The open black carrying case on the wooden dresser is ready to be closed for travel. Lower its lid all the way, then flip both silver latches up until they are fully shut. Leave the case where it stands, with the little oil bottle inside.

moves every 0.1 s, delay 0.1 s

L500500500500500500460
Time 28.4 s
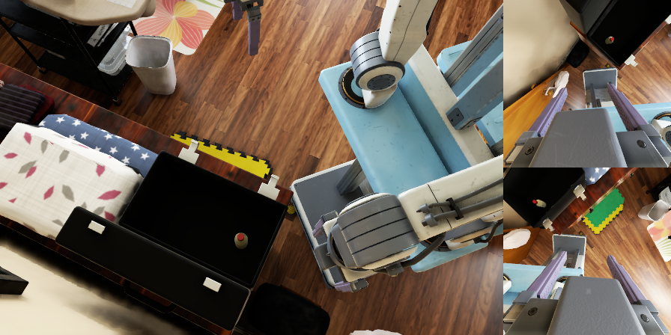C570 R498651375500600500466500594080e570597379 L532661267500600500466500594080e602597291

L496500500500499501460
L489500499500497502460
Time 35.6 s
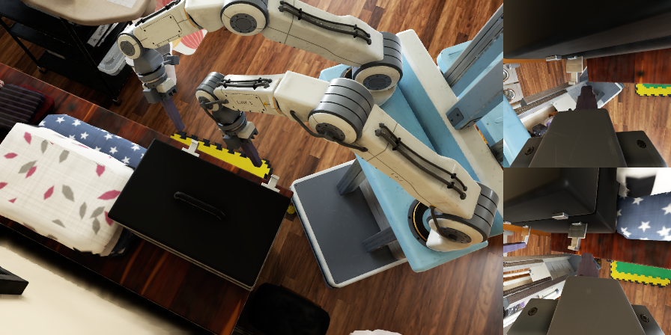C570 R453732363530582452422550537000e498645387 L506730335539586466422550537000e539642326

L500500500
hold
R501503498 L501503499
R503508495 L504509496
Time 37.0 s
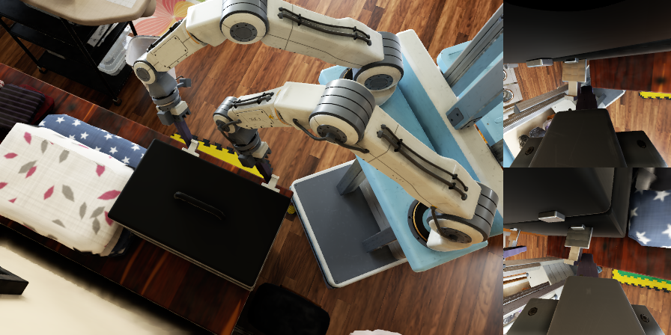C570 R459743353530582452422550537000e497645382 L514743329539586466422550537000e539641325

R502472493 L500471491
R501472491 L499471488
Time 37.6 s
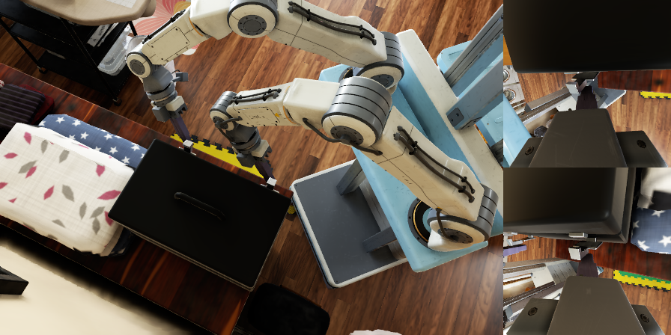C570 R459731349530582452422550537000e501638380 L513730324539586466422550537000e542633321

R496491491 L496492491
hold
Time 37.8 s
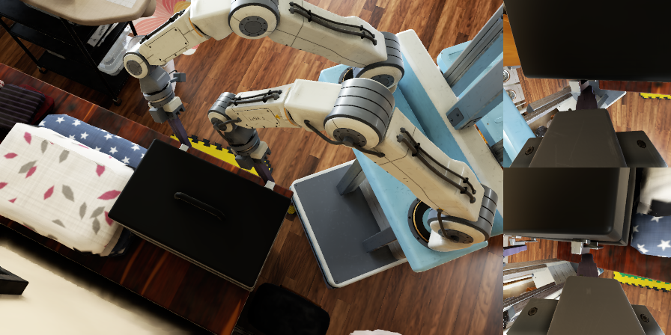C570 R458729347530582452422550537000e502637379 L513728322539586466422550537000e543631319

hold
hold
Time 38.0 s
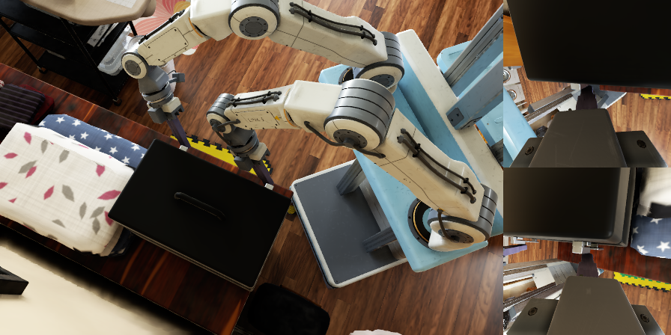C570 R458728347530582452422550537000e502637378 L512728321539586466422550537000e543631318

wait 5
L500500498
hold
hold
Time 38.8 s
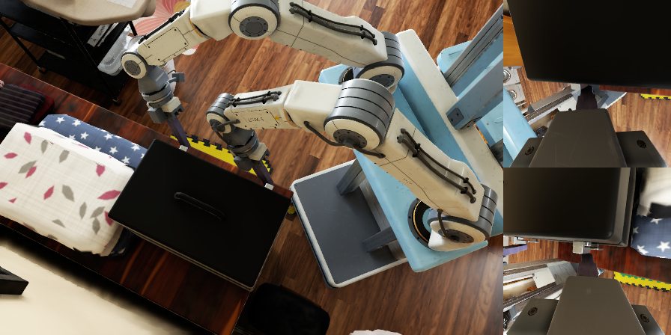C570 R458728347530582452422550537000e502637378 L512728321539586466422550537000e542631318

hold
R499494503500500500540 L499493503500500500540
R499486509500500500540 L499485508500500500540
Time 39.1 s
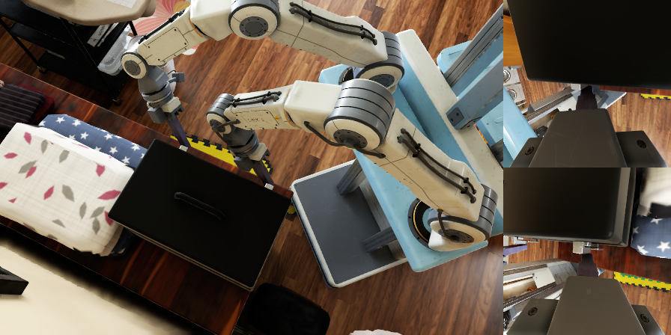C570 R458728347530582452422550537000e502637378 L512728321539586467422550537000e542631318

R500471520500500501540 L498470517500500500540
R501458530500500501540 L499457526500500500540
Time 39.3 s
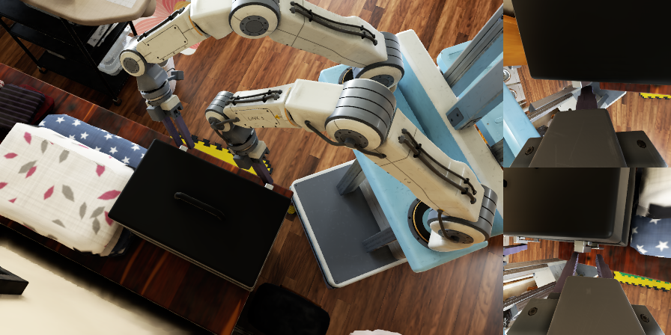C570 R458725348530582452422550537043e502637378 L512725322539586467422550537001e543630318

R501448536500500500536 L498447531500500500540
R501447537 L499446533499500500540
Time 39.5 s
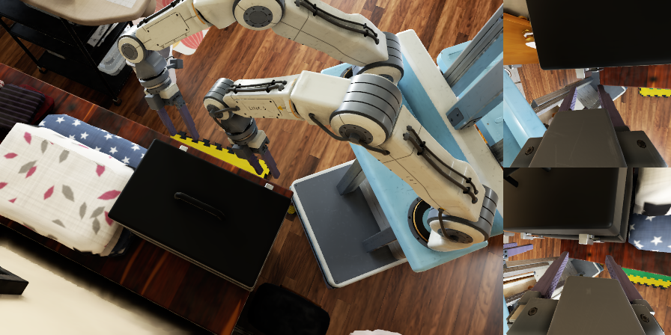C570 R458718353529583452421550537079e504633381 L512718326539586467422550537053e545629319

R501455532 L499454528
R501467524 L500466521
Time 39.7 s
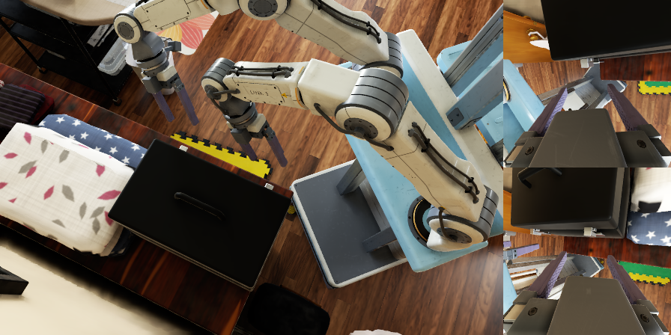C570 R458710359530582452422550537080e506630383 L511709332539586466422550537080e547628321

R501480514 L500480511
hold
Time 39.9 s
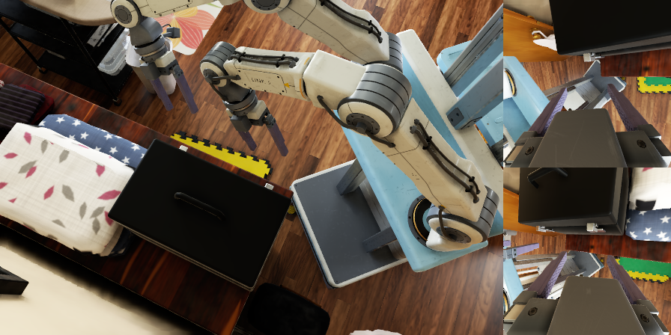C570 R458704363530582452422550537080e508628386 L511704335539586466422550537080e548627322

hold
hold
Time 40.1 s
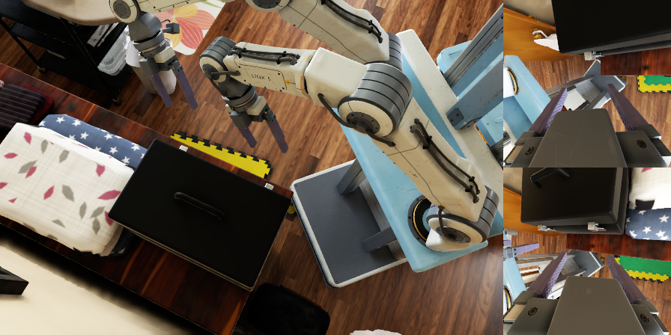C570 R458703364530582452422550537080e509628386 L511703336539586466422550537080e548627323

hold
L500500500
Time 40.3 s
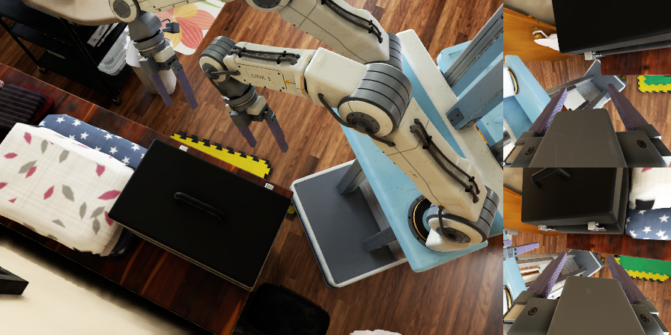C570 R458703364530582452422550537080e509628386 L511702336539586466422550537080e548627323

hold
hold
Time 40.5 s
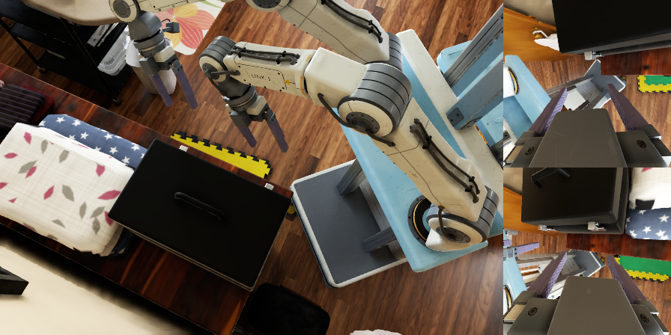C570 R458703364530582452422550537080e509628386 L511702336539586466422550537080e548627323

hold
hold
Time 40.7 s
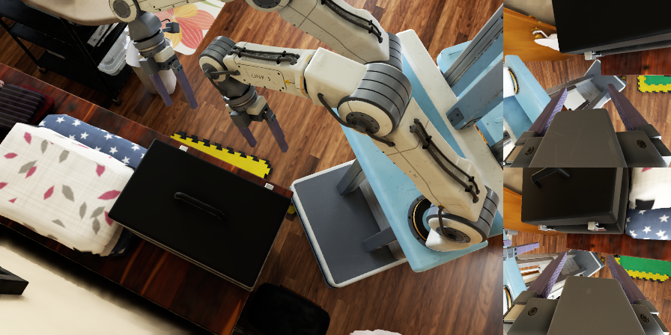C570 R458703364530582452422550537080e509628386 L511702336539586466422550537080e548627323

hold
hold
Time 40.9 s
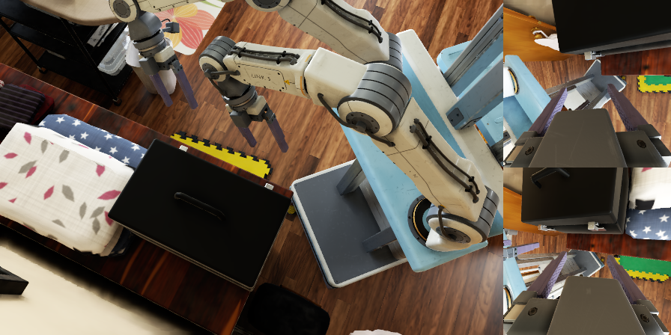C570 R458703364530582452422550537080e509628386 L511702336539586466422550537080e548627323

done
